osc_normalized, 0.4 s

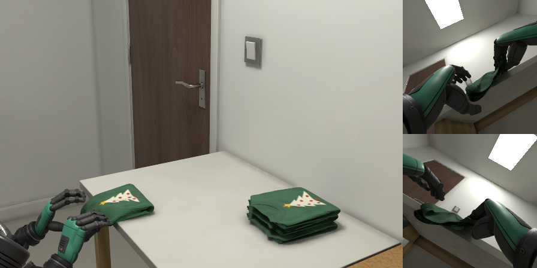R 553 -48 4, 95 32 1, -4 10 99, 1, tips 14 35 125, 21 51 126, 2 50 127, -12 47 122, -28 49 109. L 536 64 -22, 95 -31 0, 3 10 -99, 77, tips 15 -1 124, 21 -93 125, 4 -92 125, -12 -93 122, -27 -93 108. Base. Camera 250 -1135 593, 47 83 -30, 87 -49 1

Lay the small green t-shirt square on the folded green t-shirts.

[0.000, 0.000, 0.000, 0.000, 0.000, 0.000, 1.00, 0.000, 0.000, 0.000, 0.000, 0.000, 0.000, 0.000, 0.000, 0.000, 0.000, 0.000, 0.000, 0.000, 0.000, 0.000, 0.091, -0.007, -0.003, 0.000, 0.000, 0.000, -0.60, 0.000, 0.000, 0.000, 0.000, 0.000, 0.000, 0.000, 0.000, 0.000, 0.000, 0.000, 0.000, 0.000, 0.000, 0.000, 0.000, 0.000, 0.000]
